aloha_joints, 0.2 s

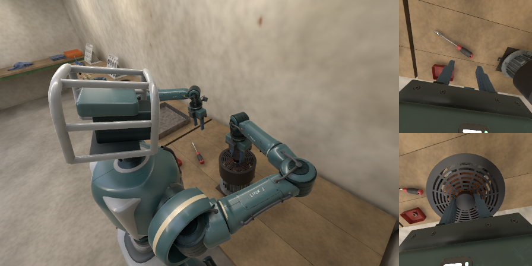R joints 97 22 -92 96 -84 89 -106, 446 -40 245, 0 1 -100, 0 -100 -1, 41. L joints 103 54 -99 98 -82 89 -137, 477 276 257, 1 -1 -100, 0 -100 1, 50. Torso joints 443. Base. Camera -29 -423 869, 46 64 -61, 76 -64 -10
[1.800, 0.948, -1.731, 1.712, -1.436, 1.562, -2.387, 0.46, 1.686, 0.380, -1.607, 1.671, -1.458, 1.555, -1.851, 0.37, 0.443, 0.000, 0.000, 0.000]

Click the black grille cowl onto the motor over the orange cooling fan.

[1.801, 0.948, -1.731, 1.713, -1.436, 1.562, -2.386, 0.46, 1.678, 0.381, -1.612, 1.673, -1.468, 1.547, -1.850, 0.28, 0.444, 0.000, 0.000, 0.000]
